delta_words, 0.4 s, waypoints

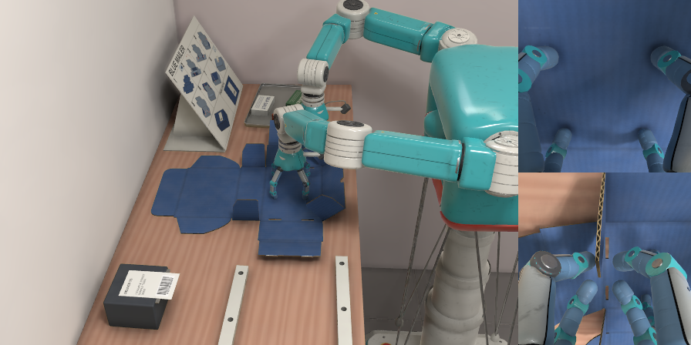R 112 951 1481, 1 100 -1, -76 0 -65, 26, tips 0 -20 123, 19 0 122, 0 19 123, -19 0 123. L 44 1024 1376, 0 100 1, 65 1 -76, 101, tips 0 57 123, 57 0 123, 0 -57 123, -57 0 123. Base. Camera 1928, -2 58 82, 100 4 0

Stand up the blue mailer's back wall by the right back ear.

R left 63 up 25 away 9 tipaway 1 tipleft 5 open 6t500498500i504500500m500503501r496500500 L right 3 down 11 near 1 cw 1 close 2t500498500i500500501m500501499r505500501
